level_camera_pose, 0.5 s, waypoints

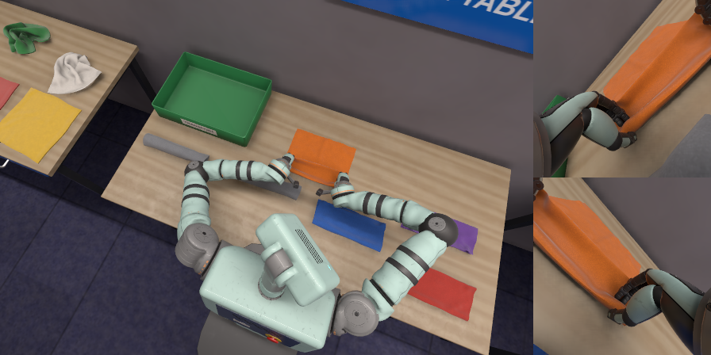R 281 1109 371, 1 100 2, 38 -3 92, 17, tips 13 24 105, 17 54 105, 3 54 105. L 84 1109 448, 1 100 3, -38 3 -92, 19, tips 13 -23 104, 18 -54 105, 4 -55 105. Base. Camera 1122, 0 94 34, 100 0 0
R570777343501600502538497592017t500500500i500500500m500500500 L521777362501600503462503408019t500500500i500500500m500500500 B500500500

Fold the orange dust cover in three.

R571778344501600502538497592000t500509500i500490500m500491500 L522778363501600503462503408003t500494501i500511500m500509501
